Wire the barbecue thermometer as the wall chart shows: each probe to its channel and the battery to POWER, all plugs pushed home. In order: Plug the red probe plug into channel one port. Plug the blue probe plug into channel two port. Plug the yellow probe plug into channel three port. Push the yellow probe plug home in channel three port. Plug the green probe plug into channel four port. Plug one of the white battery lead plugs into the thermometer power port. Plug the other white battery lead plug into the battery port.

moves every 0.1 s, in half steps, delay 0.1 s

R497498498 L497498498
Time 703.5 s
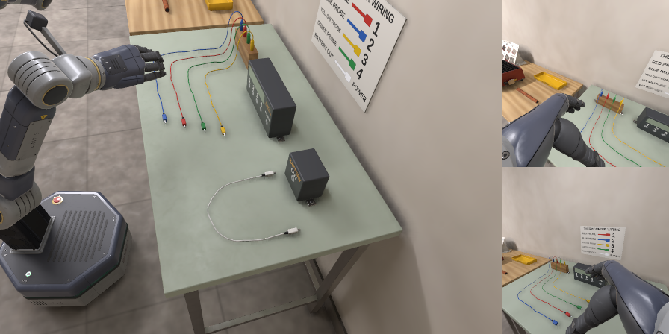C551 R440610407490572569587473541096t515488623i521606624m504606625r487607622l472604602e385646341 L406610533560575472457501410096t515512623i521394624m504394625r487393622l472396602e322636544

B501498500
L498498499 B504493500
R500500497 B509487500
B513480500
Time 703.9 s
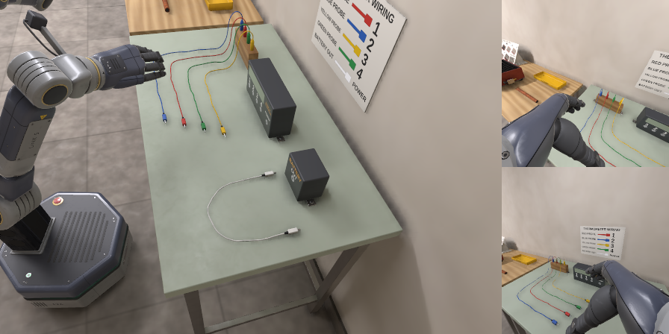C551 R441609405490572568587473541096t515488623i521606624m504606625r487607622l472604602e387646338 L408610532560574472457501410096t515512623i521394624m504394625r487393622l472396602e324636541

B517473500
B521467500
B525462500
B528457500
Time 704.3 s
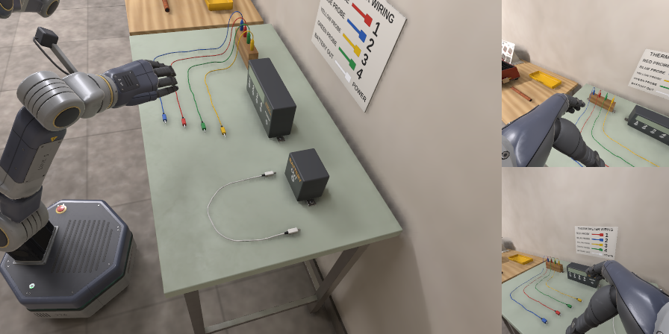C551 R453610388490572569587473541096t515488623i521606624m504606625r487607622l472604602e397646324 L420610515560575472457501410096t515512623i521394624m504394625r487393622l472396602e334636527

B530452500
B532448500
B534446500
B536444500
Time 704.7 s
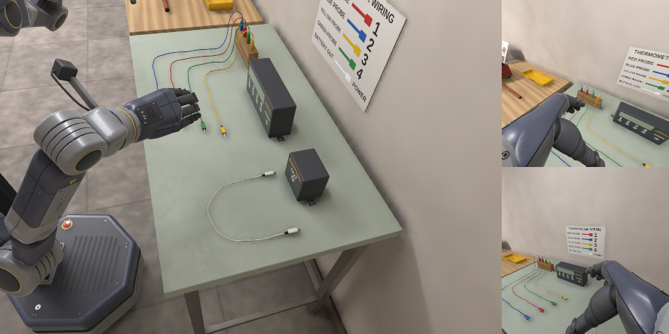C551 R466610369490572569587473541096t515488623i521606624m504606625r487607622l472604602e412646303 L433610495560575472457501410096t515512623i521394624m504394625r487393622l472396602e348636505

B537442500
B538441500
B538441500
B537442500
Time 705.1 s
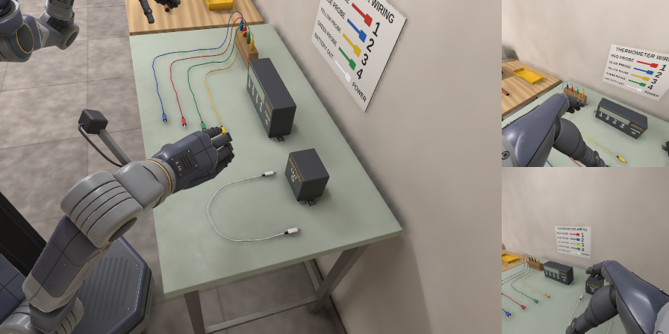C551 R484610343490572569587473541096t515488623i521606624m504606625r487607622l472604602e429646277 L451610470560575472457501410096t515512623i521394624m504394625r487393622l472396602e366636480

B536443500
B535445500
B533449500
B530453500
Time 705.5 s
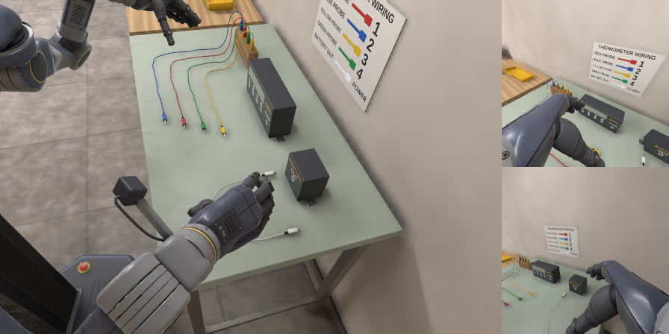C551 R501610319490572569587473541096t515488623i521606624m504606625r487607622l472604602e446646254 L467610446560575472457501410096t515512623i521394624m504394625r487393622l472396602e382636456

B527457500
B524462500
B520468500
B516474500
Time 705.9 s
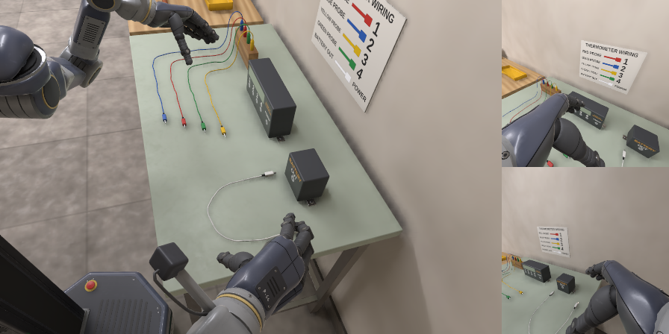C551 R512610302490572569587473541096t515488623i521606624m504606625r487607622l472604602e457646237 L479610429560575472457501410096t515512623i521394624m504394625r487393622l472396602e394636440

B513480500
B509486500
B504493500
hold
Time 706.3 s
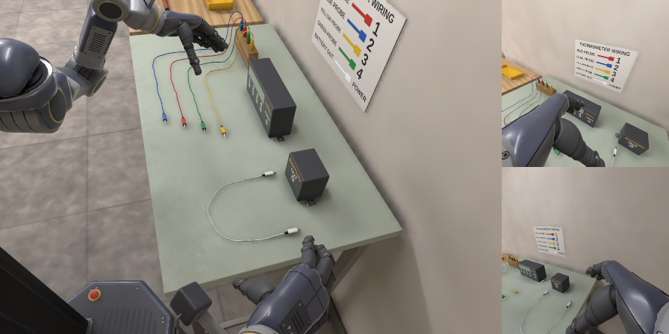C551 R517610296490572569587473541096t515488623i521606624m504606625r487607622l472604602e462646231 L483610423560575472457501410096t515512623i521394624m504394625r487393622l472396602e398636433

hold
hold
Li499500500m500508500r500503501
Li497500500m500530494r500525500l501510505
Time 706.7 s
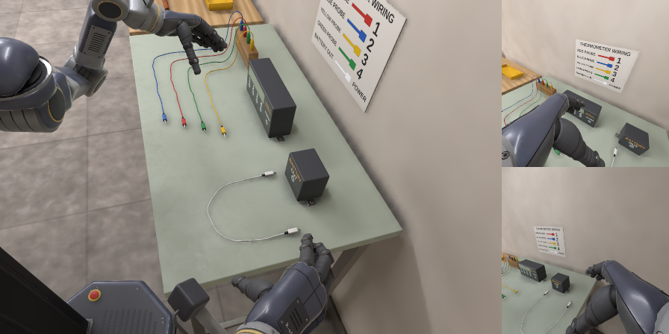C551 R516610297490572569587473541096t515488623i521606624m504606625r487607622l472604602e461646231 L482610424560575472457501410096t515512623i521394624m504396625r487394622l472396602e398636434

Li495500500m501553474r501555484l504540505
Li495500500m502551453r502558458l507562483
Lm502529458r502537446l506551456
Lm501509476r501512463l503523457
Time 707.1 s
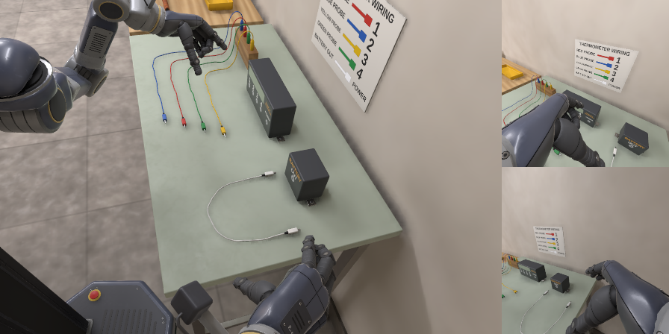C551 R516610297490572569587473541096t515488623i521606624m504606625r487607622l472604602e462646231 L483610423560575472457501410072t515512623i515395624m506455582r489459582l478459586e398636433

Lm500501492r501501485l500502474
Lm500500498r501500496l500500494
Ll501500498
Lr500500499l501500498
hold
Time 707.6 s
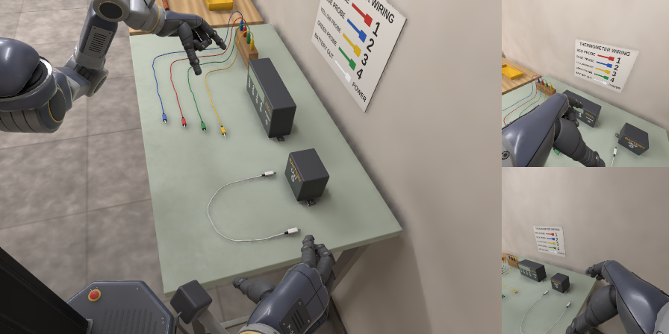C551 R516610297490572569587473541096t515488623i521606624m504606625r487607622l472604602e462646231 L483610423560575472457501410072t515512623i515395624m506456575r490460566l479461560e398636433

hold
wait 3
L491520508502504501500t500492502i500514502
L484544520502510501500t500488501i500517498
L476562530503516502500t500488501i500515496
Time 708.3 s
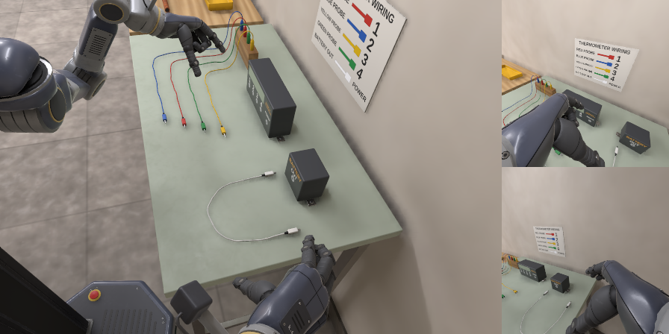C551 R516610297490572569587473541096t515488623i521606624m504606625r487607622l472604602e462646231 L481617426558576470452502412054t515503625i515410624m506456575r490460566l479461560e395641430

L470574538505520504500t500490498i500512485e480584435
L469584542505526504500t500491493i501511485e505594423
L470590545506530505500t500488486i501510489e522584421
L470592545508532506500t501489484i502510496e524562432
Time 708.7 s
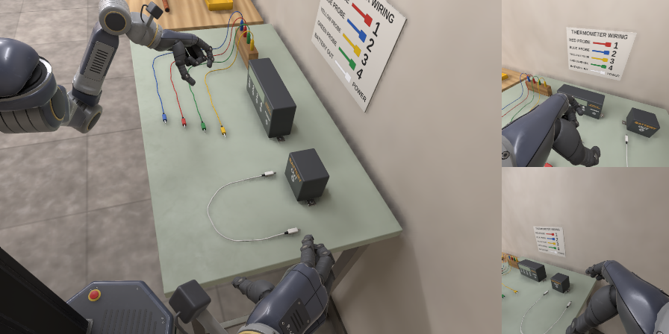C551 R516610297490572569587473541096t515488623i521606624m504606625r487607622l472604602e462646231 L475633435550578462437503422036t516491618i516423608m506456575r490460566l479461560e394660414

L468592544509534507500t501489488i501506499e513538452
L468592544509534507500t501489495i501505500e511524467
L467590545508534506500t500496500i500502500e504512482
L468590544508534506500t500496499i501509497m500500498r500500498l500499498
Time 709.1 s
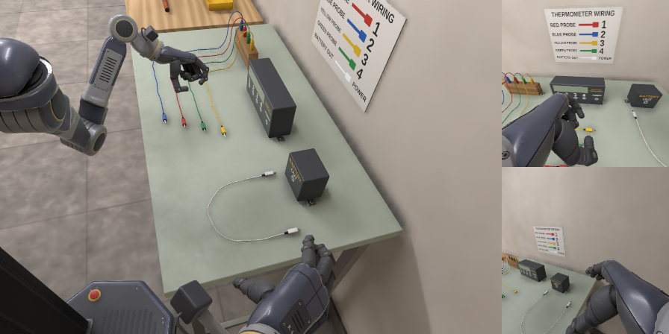C551 R516610297490572569587473541096t515488623i521606624m504606625r487607622l472604602e462646231 L467654444535582455419503441019t517478607i517430608m506456575r490460566l479461560e396667406

L468590544509534507500t500499500i500501500m500500499r499500500l500499500
L468592544508532506500t500498499m500501500r500500501
L469588542508528506500t500497499i500501500m500500501r500500501l500501500
L472578539506522505500t501498500i500499501l500501500
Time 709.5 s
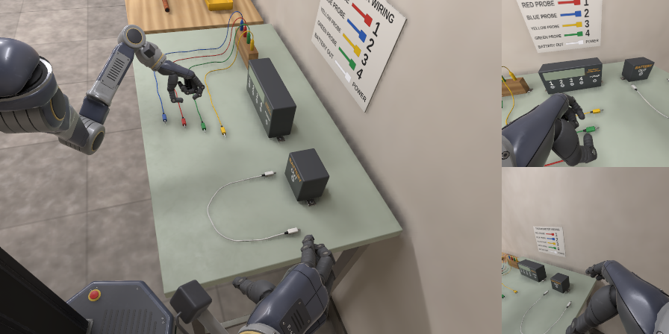C551 R516610297490572569587473541096t515488623i521606624m504606625r487607622l472604602e462646231 L459677455519586453407501464015t517475606i517434607m506457574r490460566l479461559e395665408

L474568533505518504500i500499500
L480552525504512501500
L486538517504506501500
L491520508
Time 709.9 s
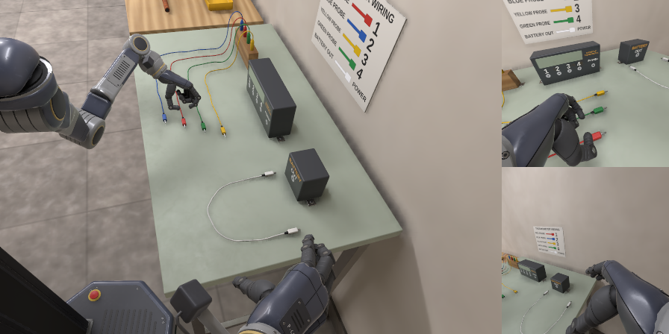C551 R516610297490572569587473541096t515488623i521606624m504606625r487607622l472604602e462646231 L456688460514587453404500472015t518475607i517432607m506456574r490460566l479461560e395663411

L496506502
hold
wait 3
L497496498
L498496496
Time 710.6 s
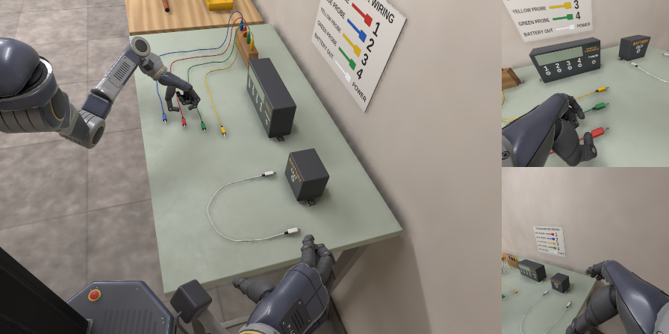C551 R516610297490572569587473541096t515488623i521606624m504606625r487607622l472604602e462646231 L455689461514587454404500471015t518475607i517432607m506456574r490460566l479461560e395663411

hold
hold
hold
L500528487500498500500t500495500i500505500
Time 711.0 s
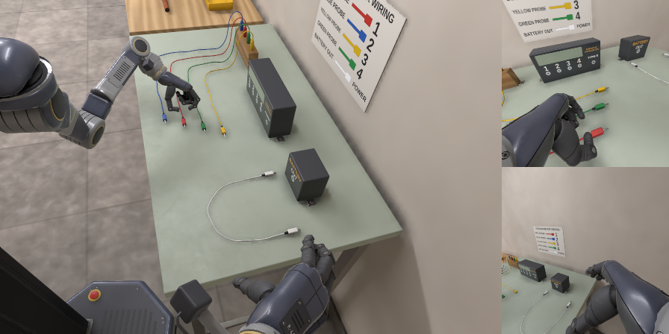C551 R516610297490572569587473541096t515488623i521606624m504606625r487607622l472604602e462646231 L456688460514587454404500471015t518475607i517432607m506456574r490460566l479461560e395663410

L501556476
L500552477498498499500e512522469
L500532487t500498500i501505500
L499516494
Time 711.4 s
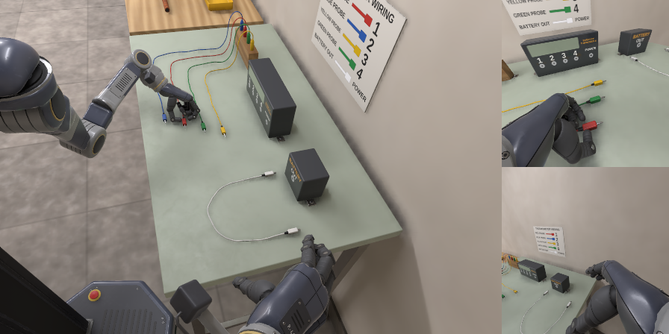C551 R516610297490572569587473541096t515488623i521606624m504606625r487607622l472604602e462646231 L456698457516587453405501470007t518469606i518438607m506456574r490460566l479461560e397667405

Lt499499500i500505500
L500508497t499498501i500504501
Lt499497501i500504501
Lt499496501i500504501
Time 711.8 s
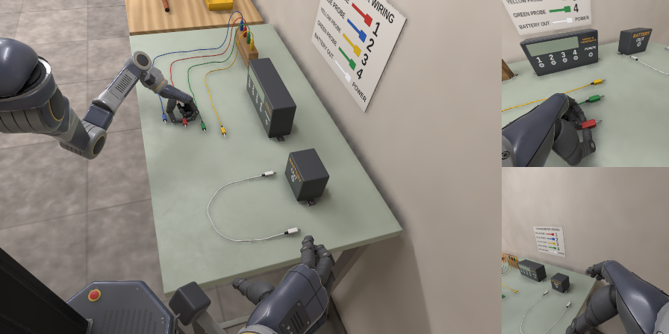C551 R516610296490572569587473541096t515488623i521606624m504606625r487607622l472604602e461646231 L456698457516587454405501470003t519468606i518442607m506456574r490460566l479461560e397667405

Lt499499500i500501500
Lt499497498i500503498m500500498r500500498l500499498
Lt499494496i501506496m500500497r500500497l501500497
Lm500500497r500500497l501499497
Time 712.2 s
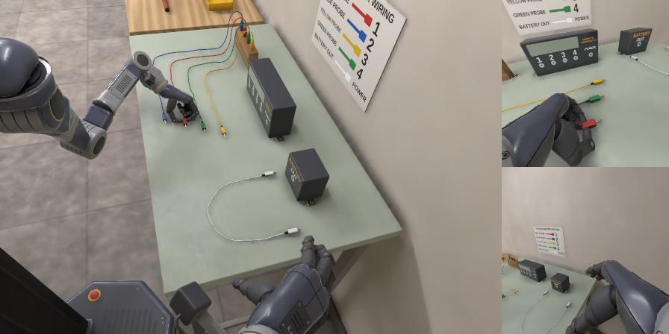C551 R516610297490572569587473541096t515488623i521606624m504606625r487607622l472604602e461646231 L456698457515587454405501470002t519466605i518442607m506456572r490460564l479461558e397667405

Lt499493497i501507497m500500497r500500497l501499497
L500504497m500500497r500500497
L498482499499494502500m500500497r500500497l500500498
L502458501500484500500t500494497m500500497r500500497l500500498
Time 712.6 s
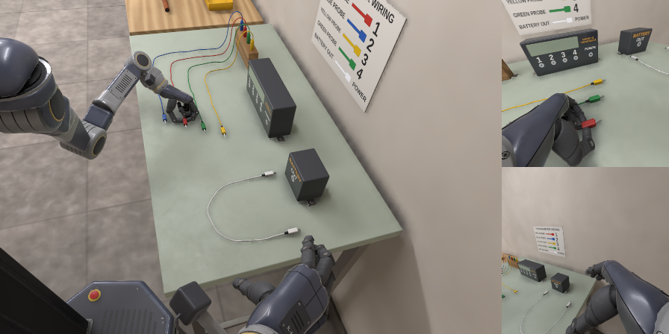C551 R516610297490572569587473541096t515488623i521606624m504606625r487607622l472604602e462646231 L456697457516587453405500468002t518466606i518442607m506456569r490460561l479460555e397668404

L513444516503470500500t500495498i501507497m500500497l500500498e513508487
L525446530504456498500t500498499i501505498m500500497r500499497l500499498e521510486
L536462539504448498500i501504498m500500497r500499498
L540480542504444498500m500499498r500498499l500499499
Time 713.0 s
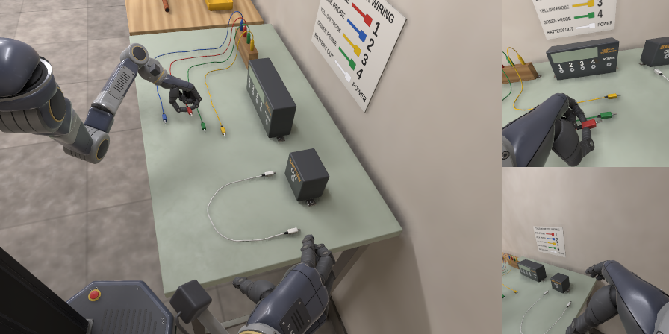C551 R516610297490572569587473541096t515488623i521606624m504606625r487607622l472604602e462646231 L462687463529588463419502441002t518466606i518442608m506456565r490459557l478459552e400670401

L540490542504442498500
L540494542504442498500t500496498i501505497r499498499
L539496541504442498500i501506497
L540496540505440497500t500495497i501507496m500500499l500499499
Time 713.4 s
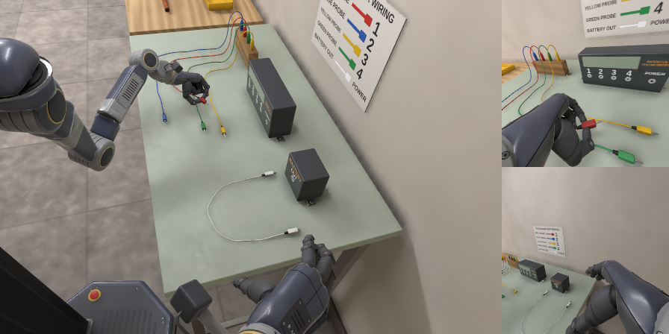C551 R516610297490572569587473541096t515488623i521606624m504606625r487607622l472604602e462646231 L472686474543588481452504412002t518466606i519442608m506455564r490457557l478459552e404672397

L540496540504440498500t500494497
L543496539504442498500t501494497i502508496
L546498542506442499500r500500499
L551500545506442499500i501508496
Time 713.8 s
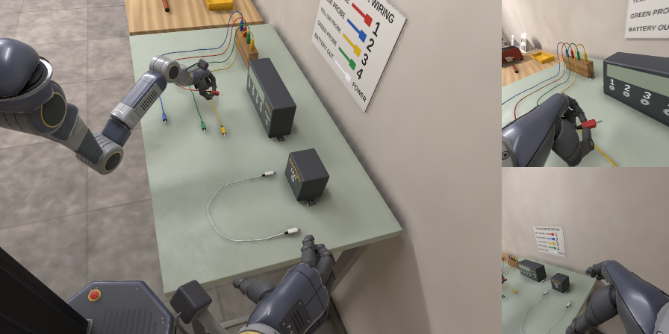C551 R516610297490572569587473541096t515488623i521606624m504606625r487607622l472604602e462646231 L482685484548588503495507400002t518466606i520442608m506455563r490457556l478458551e411671397

L556502545506446499500e552474534
L559504542504452498500
L555508534503468500500
L548512523503486500500
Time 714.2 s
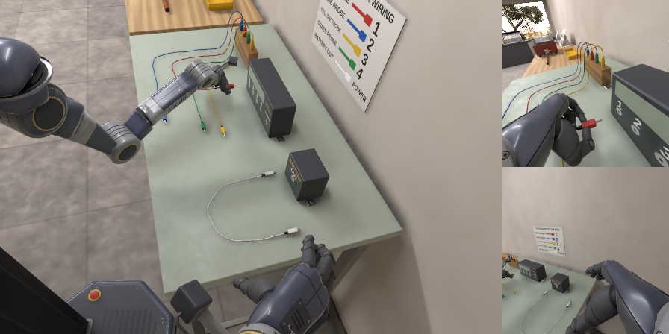C551 R516610297490572569587473541096t515488623i521606624m504606625r487607622l472604602e461646231 L494687494544587521528509404002t519466606i518442608m506455563r490457556l478458551e423665404

L530510514
L513504506
L504500501t500495497i501506496
Lt500497499i501504498
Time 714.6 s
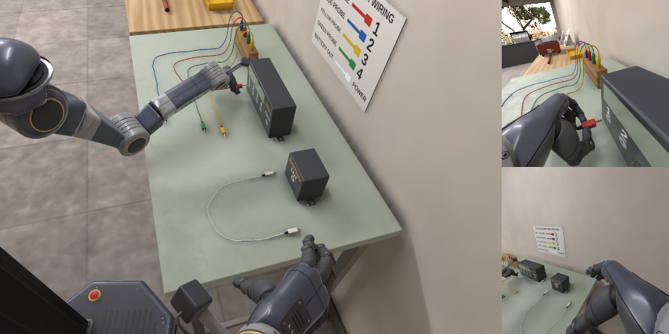C551 R516610297490572569587473541096t515488623i521606624m504606625r487607622l472604602e461646231 L499688496544587523529510405002t519466606i518442608m506455563r490457556l478458551e426663406

Lt500498499m500500501r500500501l501501501
hold
Lm500500502r500500501
Lr500500501l500500501
L498498499
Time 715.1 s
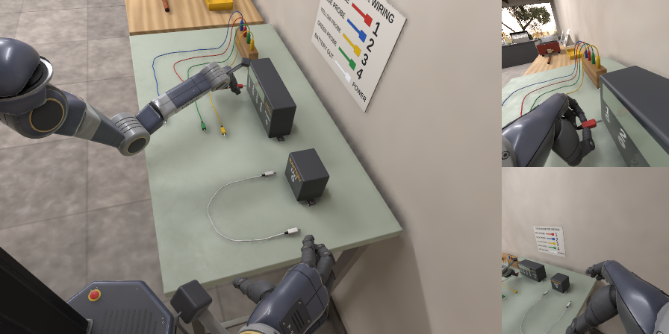C551 R516610297490572569587473541096t515488623i521606624m504606625r487607622l472604602e461646231 L499688496544587523529510405002t519466606i519442608m506455565r490457557l478459552e426663406

L503498500
L507498501500498500500
L509498502
L507496501500498500500
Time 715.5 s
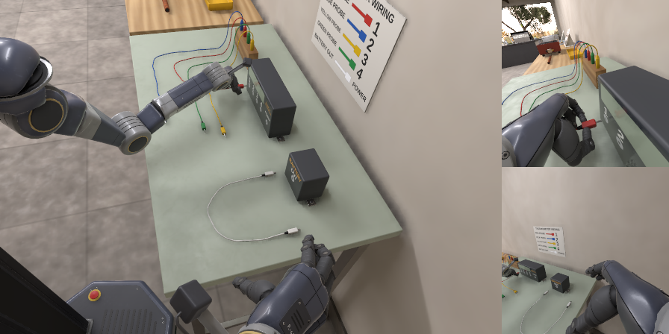C551 R516610297490572569587473541096t515488623i521606624m504606625r487607622l472604602e461646231 L501689496544587523530510405002t519466606i519442608m506455565r490457558l478459552e427662407

L507496501
L507498501
L507498501
L504498501
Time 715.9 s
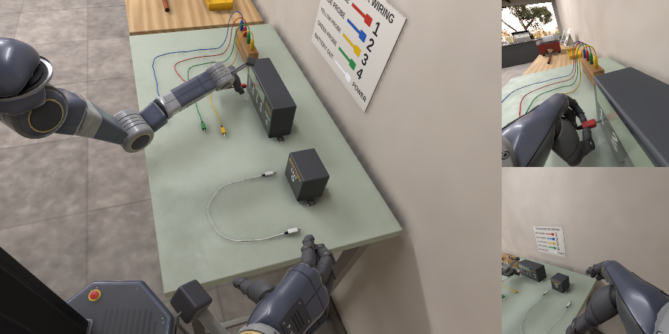C551 R516610297490572569587473541096t515488623i521606624m504606625r487607622l472604602e461646231 L502689497544587523531510405002t519466606i519442608m506455565r490457558l478459552e429660408

L503496500
hold
L501498498t500497499
Li501505497m500500499r500500499l501500499
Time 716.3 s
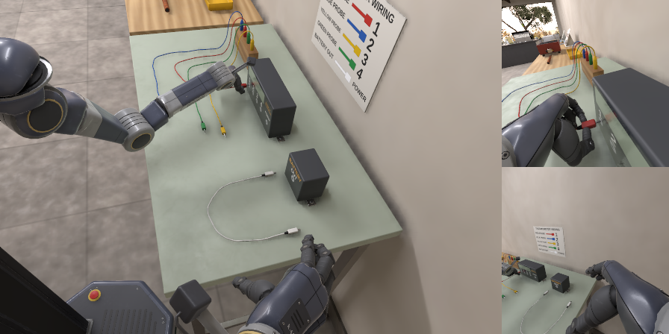C551 R516610297490572569587473541096t515488623i521606624m504606625r487607622l472604602e462646231 L503689497544587523531510405002t518466606i519442608m506455565r490457558l478459552e429660408

Lt501496498i501506497
Lt501495497i501507496m500500498l500500499
Lt501494497r500499499
Li501508496
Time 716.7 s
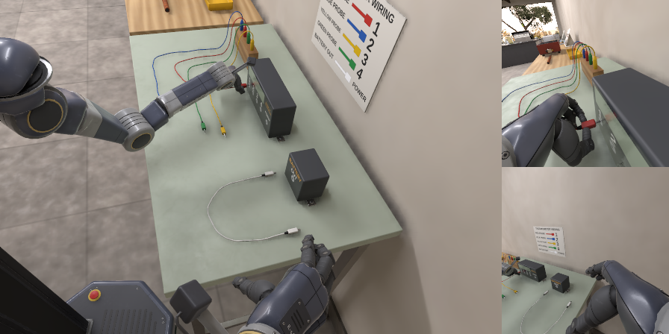C551 R516610297490572569587473541096t515488623i521606624m504606625r487607622l472604602e462646231 L503689497544587523531510405002t518466606i518442608m506455563r490457556l478459551e429660408

Lt501492496i502509494
Lt502486493i503514491m500500501
L502498497t503483491i504517489
L505498497t503482490i504518488
L507496498m500500499
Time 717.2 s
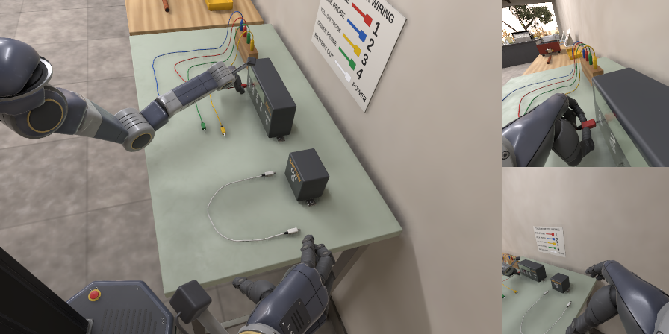C551 R516610297490572569587473541096t515488623i521606624m504606625r487607622l472604602e462646231 L503689497544587523531510405002t518466606i518443608m506455564r490457556l478459551e430660408

L508496499
L511496499
L508498499
L510494500
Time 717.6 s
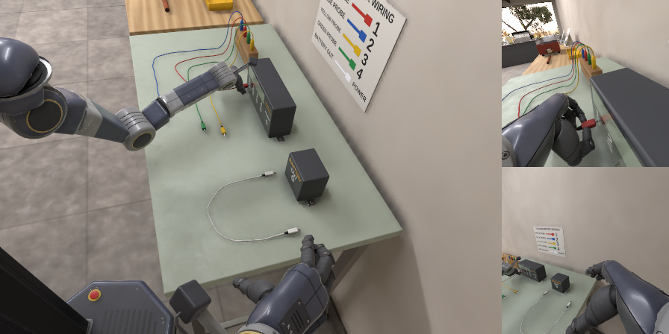C551 R516610297490572569587473541096t515488623i521606624m504606625r487607622l472604602e462646231 L504689497543587523531510405002t519466606i518443608m506455563r490457556l478459551e431659408

L513494500
L514494498
L516494500
L516494500
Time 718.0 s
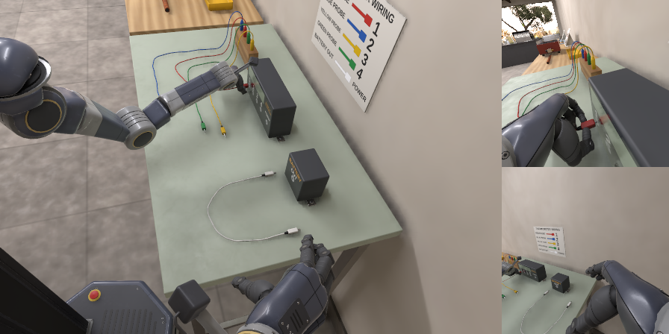C551 R516610297490572569587473541096t515488623i521606624m504606625r487607622l472604602e462646231 L505689497543587523531509406002t517466606i518442608m506455563r490457556l478459551e431658409

L517494498
L518494499
L518494499
L517494498
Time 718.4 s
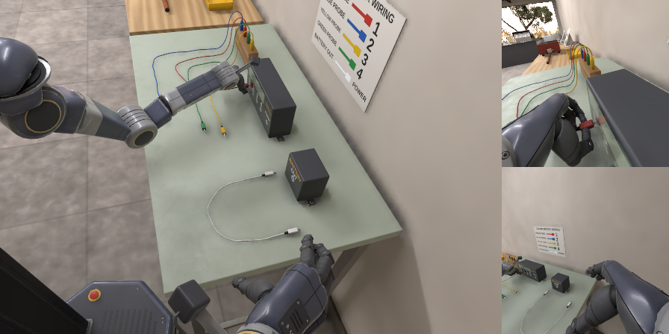C551 R516610297490572569587473541096t515488623i521606624m504606625r487607622l472604602e462646231 L506688497543587523531510406002t517466606i518442608m506455563r490457556l478459551e432657409

L517494498
L514496498
hold
L512496497
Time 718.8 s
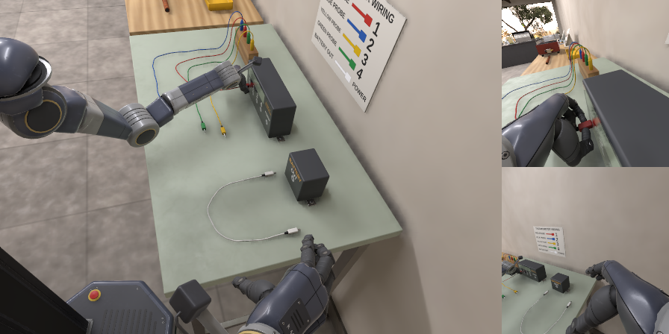C551 R516610297490572569587473541096t515488623i521606624m504606625r487607622l472604602e462646231 L507688498543587523531510406002t517466606i518442608m506455563r490457556l478459551e433657410

hold
hold
hold
L506496499t502490496i502510495
L501498498t501500500i500501500
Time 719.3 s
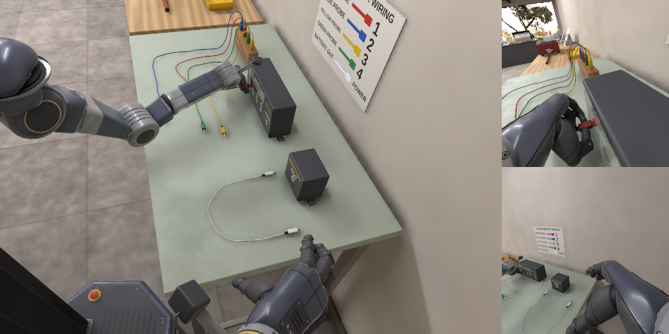C551 R516610297490572569587473541096t515488623i521606624m504606625r487607622l472604602e462646231 L507688498544587523531510405002t517466606i518442608m506455563r490457556l478459551e433657410

L500498497t500502500i500499500
L501496498500500500500t500503500i500497500
L500486497t500505500i500496499
L497474495t500508500i499491499m500501503r500501502l500500501
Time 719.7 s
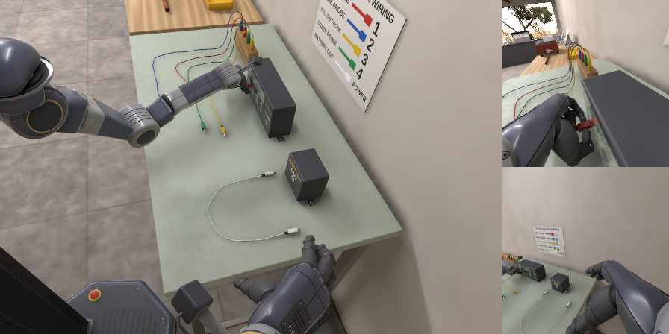C551 R516610297490572569587473541096t515488623i521606624m504606625r487607622l472604602e461646231 L508687497544587523531510405008t517470606i518438608m506455563r490457556l478459551e433657410

L483460492t500505500i499491499m500501506r500502506l501501504
L470454489500502500500t500503500i499495500m500500507r500501504l500501503
L448460479497516500500m500500506r500503504l501502505e457526494
L430472470497532500500m500500505r500502504l500500503
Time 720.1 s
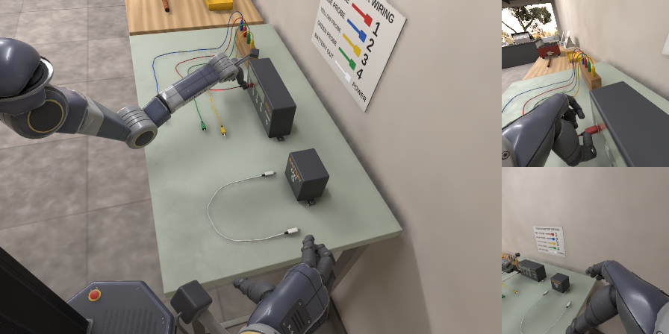C551 R516610297490572569587473541096t515488623i521606624m504606625r487607622l472604602e461646231 L499678494545587519523509403016t517475606i517431608m506456571r490460562l478461556e428660409

L419486467497544500500m500500504r500501504l500500503
L418496465496550502500r500500502l500500502
L421500465496554502500r500500502
L426502467496556502500r500500501
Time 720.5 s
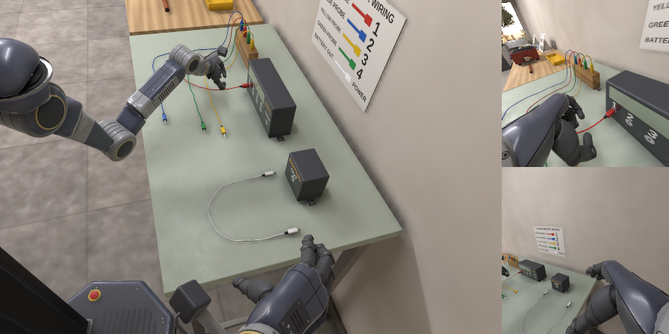C551 R516610297490572569587473541096t515488623i521606624m504606625r487607622l472604602e462646231 L482677486547588499486507401016t517475606i517432608m506456574r490460566l478461559e413668403

L430504470497556500500l501500501
L431506471497556500500
L431510471497556500500e462494513
L432514469496556502500
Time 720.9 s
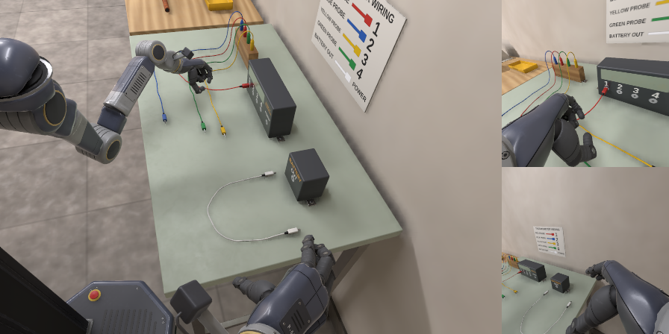C551 R516610297490572569587473541096t515488623i521606624m504606625r487607622l472604602e462646231 L468680479542588479447505415016t517475606i517432608m506456574r490460566l479461559e404669403

L434518471496556502500
L433520472496556502500
L430522470494556501500
L431524468494554501500
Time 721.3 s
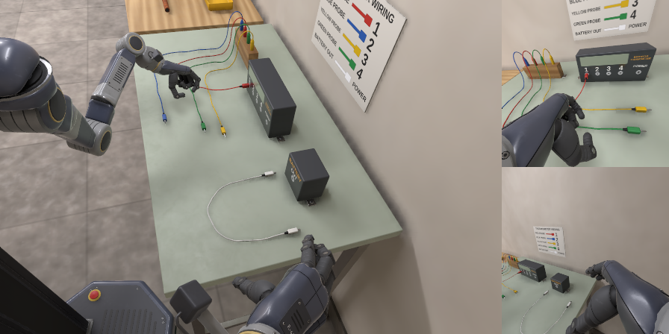C551 R516610297490572569587473541096t515488623i521606624m504606625r487607622l472604602e462646231 L455684472530588463420502440016t517475606i517432608m506456574r490460566l479460559e399666408

L432524469496546502500
L435524469496540502500
L447520473497528500500
L462512480500516500500
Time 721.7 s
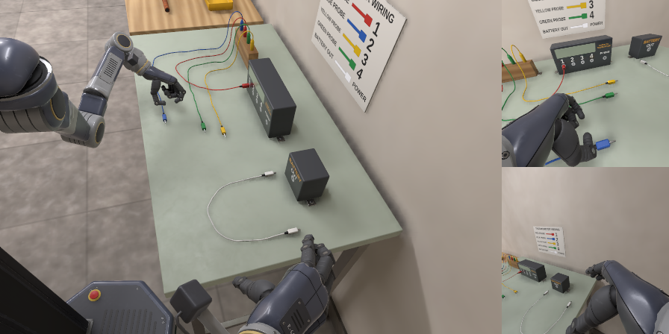C551 R516610297490572569587473541096t515488623i521606624m504606625r487607622l472604602e462646231 L441689466517587454406501466016t517475606i517432608m506456574r490460566l479460559e395663410

L477506487499508502500
L489502494
hold
hold
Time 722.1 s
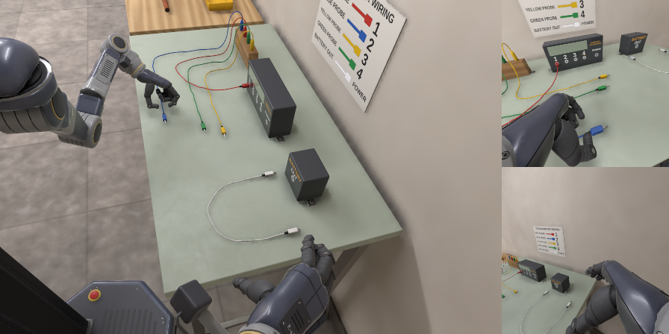C551 R516610297490572569587473541096t515488623i521606624m504606625r487607622l472604602e462646231 L438690464515587453405500470016t517475606i517432608m506456574r490460566l479460559e394664410

hold
L500520487501502498500t501495500i501505500
L501538476503504500500
L500538477i501505500
L500526487500500500500i500505500
